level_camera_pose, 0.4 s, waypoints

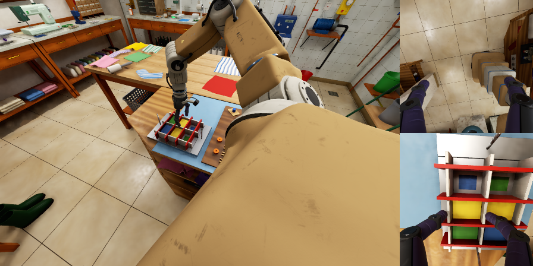R -86 485 500, -1 100 0, -39 -1 -92, 66, tips 0 -41 146, 0 41 147. L -440 225 -211, 0 100 0, 50 0 87, 126, tips 0 75 146, 0 -74 147. Base. Head -60 50. Camera 565, 0 77 64, 100 0 0
R478621375499600500461499408066t500500500i500500500 L390556197500600500550500587126t500500500i500500500 B500500500 E500500

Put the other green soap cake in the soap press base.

R518615373499600500458499409066
